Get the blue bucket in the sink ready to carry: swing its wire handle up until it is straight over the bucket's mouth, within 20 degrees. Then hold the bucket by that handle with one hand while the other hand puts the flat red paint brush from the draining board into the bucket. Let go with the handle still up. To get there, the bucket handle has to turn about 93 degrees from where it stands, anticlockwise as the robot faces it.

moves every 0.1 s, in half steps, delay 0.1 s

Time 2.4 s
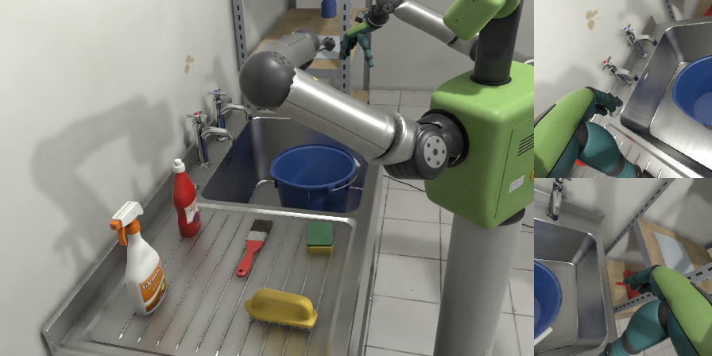C532 R560645651500600500436500577096t515488623i521606624m504606625r487607622l472604602e652636627 L499641559500600501564500423096t515512623i521394624m504394625r487393622l472396602e492581457

hold
Lm500502500
Li498500500m500519499r500511501l500502501
Li496500500m500544485r500542494l502524507
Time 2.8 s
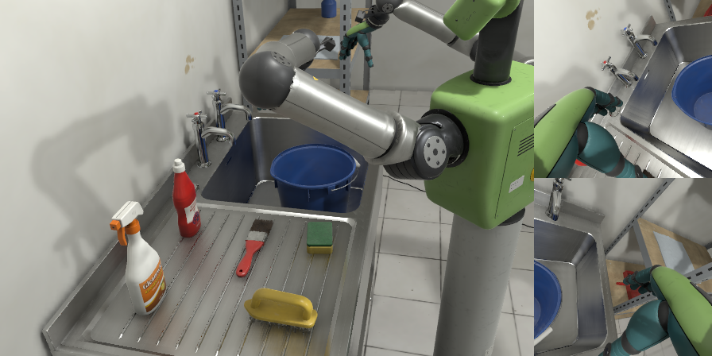C532 R560645651500600500436500577096t515488623i521606624m504606625r487607622l472604602e652636627 L499641559500600501564500423096t515512623i521394624m504400625r487396622l472396603e492581457

Li495500500m501554462r502563467l506554496
Lm502540457r503550448l507560468
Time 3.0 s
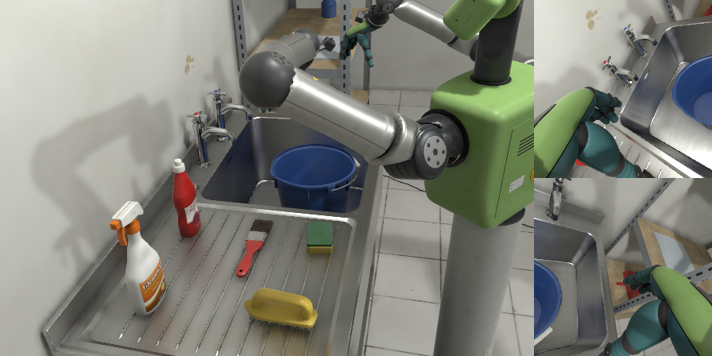C532 R560645651500600500436500577096t515488623i521606624m504606625r487607622l472604602e652636627 L499641559500600501564500423080t515512623i517394624m504440608r488439612l474425609e492581457

Li498500500m502517470l505537455
Lm501504488l501510465
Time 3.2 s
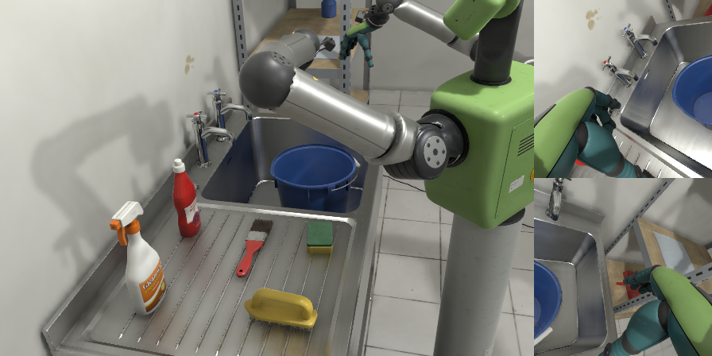C532 R560645651500600500436500577096t515488623i521606624m504606625r487607622l472604602e652636627 L499641559500600501564500423071t515512623i516396624m506456581r490461574l479462576e492581457

Lm500501494l500500486
Li500501500m500500495r500499495l500499495
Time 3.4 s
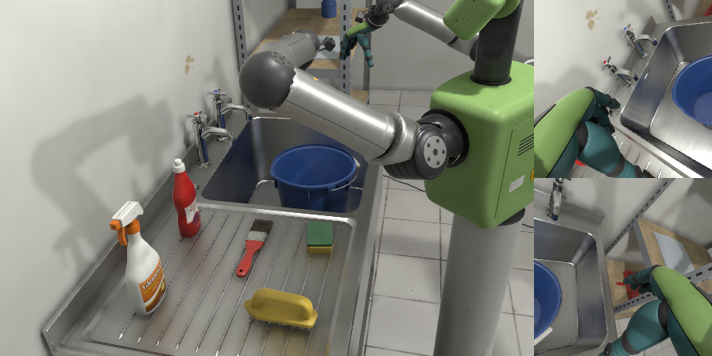C532 R560645651500600500436500577096t515488623i521606624m504606625r487607622l472604602e652636627 L499641559500600501564500423071t515512623i515395624m506457578r490461570l478462563e492581457

R499504498498496501500t500506501i500494501m500494500r500494500l500496502 L495504494500508500500t500494501i500506501l500499497
R499512496497492502500t500511501i500489501m500488500r500488500l500491504 L488512481500520500500t500489501i500511501
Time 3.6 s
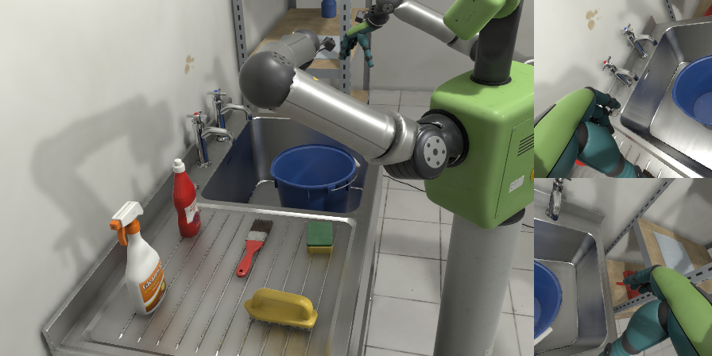C532 R560645651499600500435500576096t515489624i521604625m504605625r487605622l472603603e652636627 L498642558500600501562500422069t515511623i515397624m506457574r490460567l478461561e491582456

R498522494495486504500t500511501i500488501m500488500r500488500 L479522466501532502500t500488501i500514501
R498530491493480508500t500512500i500488500m500488500r500488500 L472528456501542502500t500487500i500514500
